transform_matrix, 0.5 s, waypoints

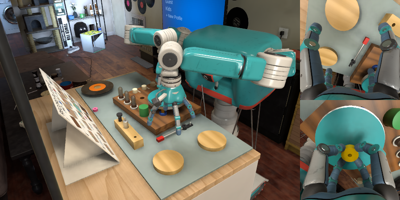R 422 -4 119, 0 0 -100, 19 -98 0, 29, tips 0 -21 122, 21 0 123, 0 21 122, -21 0 122. L 573 190 137, 1 0 -100, 90 -44 1, 126, tips 0 73 123, 72 0 123, 0 -73 123, -72 0 123. Base. Camera 1015 682 584, -52 -70 -49, -78 62 -6
right matrix: 0.982 0.187 0.001 0.422 0.187 -0.982 0.001 -0.004 0.001 -0.001 -1.000 0.119; gripper: 0.029; thumb: 0.000 -0.021 0.122; index: 0.021 0.000 0.123; middle: 0.000 0.021 0.122; ring: -0.021 0.000 0.122
left matrix: 0.436 0.900 0.008 0.573 0.900 -0.436 0.002 0.190 0.005 0.006 -1.000 0.137; gripper: 0.126; thumb: 0.000 0.073 0.123; index: 0.072 0.000 0.123; middle: 0.000 -0.073 0.123; ring: -0.072 0.000 0.123
base: 0.000 0.000 0.000

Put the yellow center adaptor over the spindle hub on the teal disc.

right matrix: 0.982 0.187 0.001 0.423 0.187 -0.982 0.001 -0.005 0.002 -0.001 -1.000 0.108; gripper: 0.014; thumb: 0.000 -0.012 0.118; index: 0.005 -0.001 0.115; middle: 0.000 0.007 0.117; ring: -0.006 -0.001 0.116
left matrix: 0.436 0.900 0.008 0.573 0.900 -0.436 0.002 0.189 0.005 0.006 -1.000 0.137; thumb: 0.000 0.072 0.124; index: 0.073 0.000 0.124; ring: -0.073 0.000 0.124
